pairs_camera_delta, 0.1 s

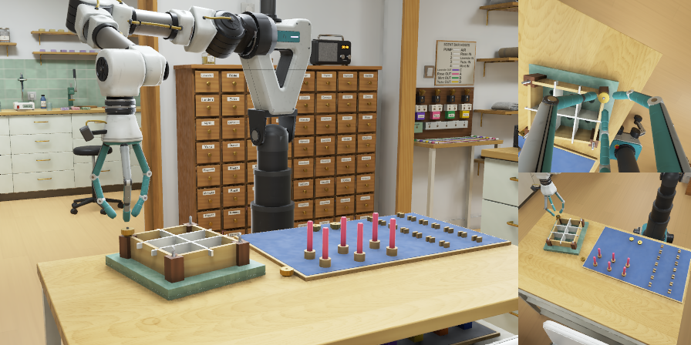R -275 83 1195, 0 99 16, -35 -15 92, 37, tips 0 -25 200, 21 13 200, -21 13 200. Base. Camera 1145, 0 -99 -16

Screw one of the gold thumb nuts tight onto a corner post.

position x=-6 y=-2 z=-5 rotation rx=+0.1 ry=+23.0 rz=+3.7 grip=+1 thumb thumb_x=+0 thumb_y=+0 thumb_z=+0 index index_x=+0 index_y=+0 index_z=+0 middle middle_x=+0 middle_y=+0 middle_z=+0 | base forward=+0 left=+0 turn_left=+0.0
